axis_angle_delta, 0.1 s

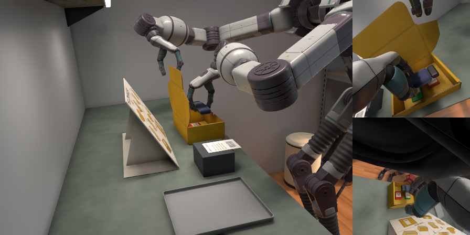R 731 -148 264, 8 20 -98, -93 37 0, 39, tips 21 28 153, 30 88 155, 6 88 154. L 605 -9 125, 0 0 -100, -98 -19 0, 44, tips 21 -26 153, 30 -90 154, 6 -91 154. Base. Camera 751 1185 489, -2 -95 -32, -100 5 -8

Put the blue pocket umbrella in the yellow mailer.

right position: -0.1 0.1 0.1; rotation: 0.00 -1.00 0.06 0.1; gripper: 3.9; thumb: 0.0 0.0 0.0; index: 0.0 -0.1 0.0; middle: 0.0 0.0 0.0
left position: 0.1 -0.4 -0.3; rotation: -0.69 -0.72 -0.05 0.5; gripper: 2.9; thumb: 0.2 -3.4 -1.0; index: 0.0 2.2 -0.5; middle: 0.0 1.2 -0.3
base: 0.0 0.0 0.0
